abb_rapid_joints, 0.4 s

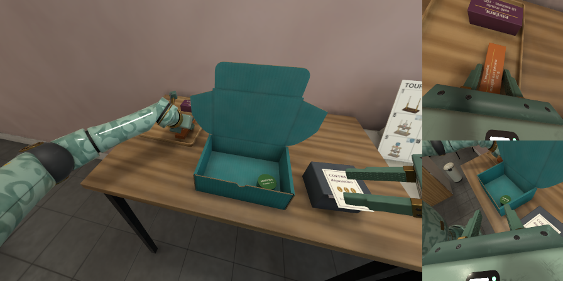R joints 86 84 -66 136 -77 51 -42, 425 -183 196, 28 78 -56, 94 -34 0, 50. L joints 76 38 -66 79 -158 66 24, 735 262 22, 69 -2 -72, -4 -100 0, 46. Torso joints 215. Base. Head 14 42. Camera 203 20 454, 72 18 -67, 24 -97 0
T_ROB_R: MoveAbsJ [85.5,84.4,-65.9,135.7,-76.9,50.6,-41.8], vmax, fine, tool0;
T_ROB_R: g_MoveTo 49.9;
T_ROB_L: MoveAbsJ [75.6,38.4,-65.9,79.1,-158.1,65.6,24.3], vmax, fine, tool0;
T_ROB_L: g_MoveTo 46.4;
Set_torso [214.7];
Set_base [0.0,0.0,0.0];
Set_head [14.0,42.1];

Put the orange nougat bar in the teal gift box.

T_ROB_L: MoveAbsJ [75.3,38.7,-65.8,79.8,-158.7,65.5,24.9], vmax, fine, tool0;
T_ROB_L: g_MoveTo 40.4;
Set_base [0.0,0.1,0.0];
Set_head [14.1,42.2];
